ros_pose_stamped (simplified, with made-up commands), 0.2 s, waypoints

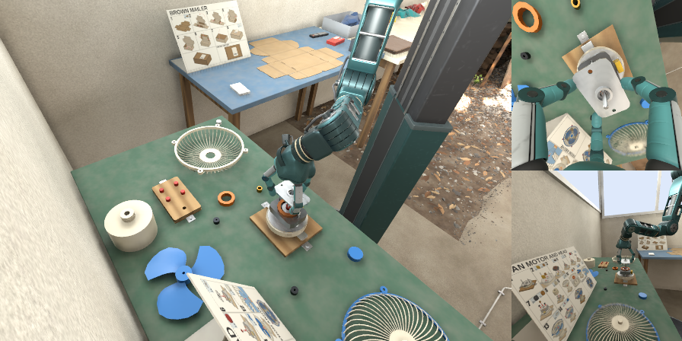R 262 298 922, 0 0 -100, -96 29 0, 72, tips 0 -43 152, 42 24 152, -36 21 152. Base. Camera 342 790 1479, 2 -72 -69, -100 -7 5
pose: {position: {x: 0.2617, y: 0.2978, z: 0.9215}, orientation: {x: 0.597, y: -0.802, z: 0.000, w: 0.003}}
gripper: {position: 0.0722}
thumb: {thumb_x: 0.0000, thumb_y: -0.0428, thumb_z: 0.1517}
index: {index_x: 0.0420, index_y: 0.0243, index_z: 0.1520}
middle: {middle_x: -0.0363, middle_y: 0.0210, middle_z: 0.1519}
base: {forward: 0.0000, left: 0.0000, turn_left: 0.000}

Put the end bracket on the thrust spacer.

pose: {position: {x: 0.2617, y: 0.2978, z: 0.9154}, orientation: {x: 0.597, y: -0.802, z: 0.000, w: 0.003}}
gripper: {position: 0.0571}
thumb: {thumb_x: 0.0010, thumb_y: -0.0407, thumb_z: 0.1512}
index: {index_x: 0.0270, index_y: 0.0213, index_z: 0.1500}
middle: {middle_x: -0.0255, middle_y: 0.0201, middle_z: 0.1498}
base: {forward: 0.0002, left: 0.0000, turn_left: 0.001}
